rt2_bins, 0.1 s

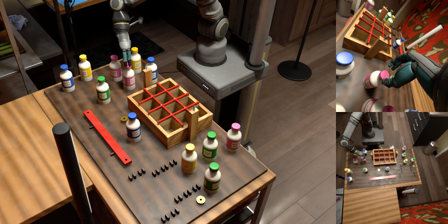R 433 -80 151, 0 1 -100, 49 87 0, 35, tips 13 15 104, 20 63 105, 5 63 105. Base. Camera 992 979 977, -43 -59 -68, -81 58 0

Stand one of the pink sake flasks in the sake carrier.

0 128 128 128 128 128 128 142 128 128 128 128 128 128 128 128 128 128 128 128
